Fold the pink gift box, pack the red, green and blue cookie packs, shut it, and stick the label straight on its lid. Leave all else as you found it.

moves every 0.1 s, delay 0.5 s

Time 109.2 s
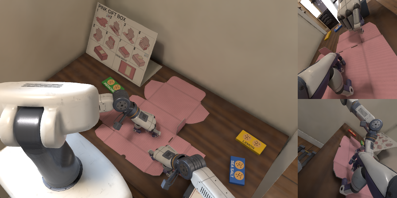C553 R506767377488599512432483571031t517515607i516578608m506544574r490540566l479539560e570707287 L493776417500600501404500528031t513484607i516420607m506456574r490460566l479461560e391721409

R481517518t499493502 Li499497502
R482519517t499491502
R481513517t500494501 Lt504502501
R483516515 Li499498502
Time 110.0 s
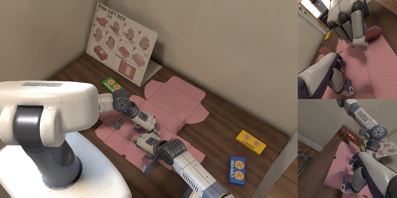C553 R490764389488599512432483571028t515518606i516578608m506544574r490540566l479539560e562714302 L493776417501600501404500529031t513484607i516420607m506456574r490460566l479461560e391721409

R500507503
Li499499503
Rt501500499 Lt505501501
Rt501501499
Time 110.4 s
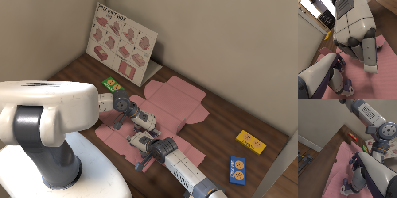C553 R484770394488598512432483571031t515514607i516578608m506544574r490540566l479539560e556718307 L493776417501600501404500529031t513484607i516421607m506456574r490460566l479461560e392721409

R503491500500501500500 Lt506501501
R508469498500503500500
R519454495500505500500 Li499499502
R532455490500506500500e527478483
R545469487500506501500
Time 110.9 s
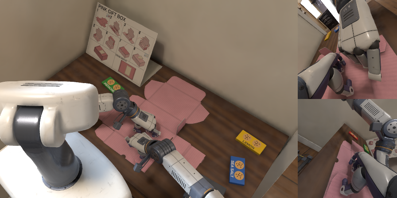C553 R483773394488598513432483571032t516514607i516578608m506544574r490540566l479539560e554719308 L493776417501600501404501529031t513485607i516421608m506456574r490460566l479461560e392721409

R555483485500505501500 Lt506501501
R559496486499505501500
R561502487499505500500t499500500 Lt507500501
R562507491499506500500
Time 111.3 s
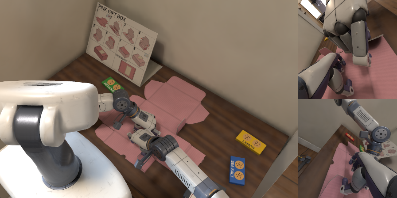C553 R487761393489598513435483574031t516515607i516578608m506544574r490540566l479539560e557716306 L493776417501600501404501529031t514485607i516421608m506456574r490460566l479461560e392721409

R562511494500506500500
R562515497500506500500
R561517498500505500500
R553525500499505500500 Lt503502502
